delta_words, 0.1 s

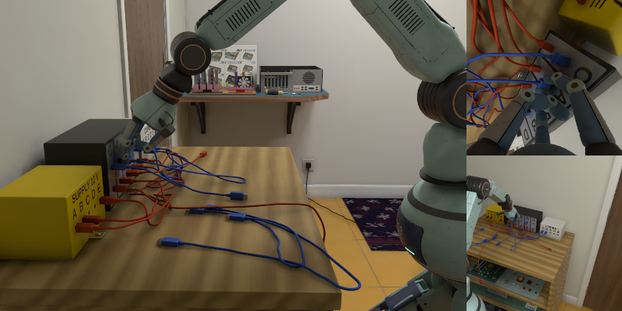R -220 248 904, -54 84 3, -84 -54 4, 21, tips 0 27 100, 13 0 147, -15 0 147. Base. Camera 1160, 0 26 96, 100 1 0

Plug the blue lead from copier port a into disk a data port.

R left 1 tipaway 0 close 15t500500499i486502495m515501495 B500500500
